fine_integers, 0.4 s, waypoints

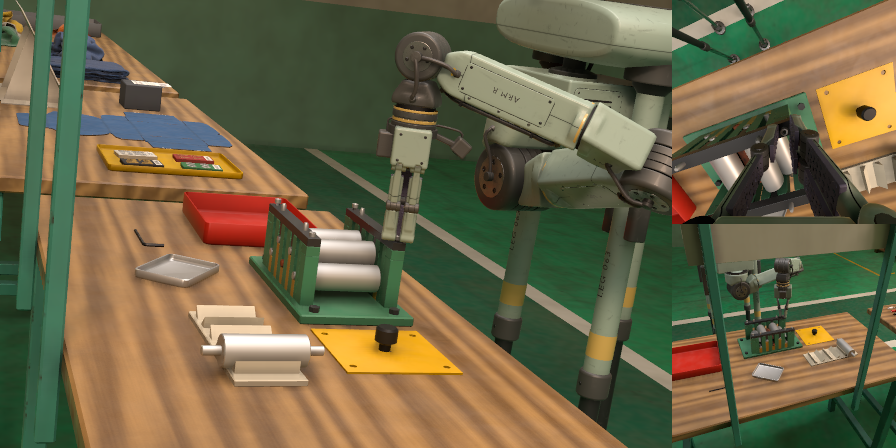R 510 156 132, 0 0 -100, 41 91 0, 14. Base. Camera 1220 1562 474, -39 -90 -22, -92 37 13
51030,15588,13231,6651,30703,21,1397,0,0,0

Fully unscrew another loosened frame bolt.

50967,15582,13270,3770,31198,54,700,-3,-11,-4
